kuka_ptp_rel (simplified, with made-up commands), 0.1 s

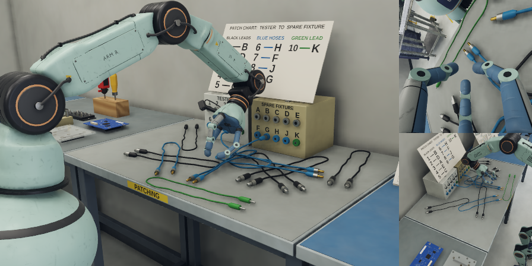R joints 5 54 65 -10 103 -11, 422 -80 69, -78 -11 -62, 61 9 -78, 27, tips 0 -21 146, 18 11 147, -19 11 147. Torso joints 272. Base. Camera -370 -846 415, 67 69 -26, 71 -70 -4

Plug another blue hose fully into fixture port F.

GRIP(27.4)
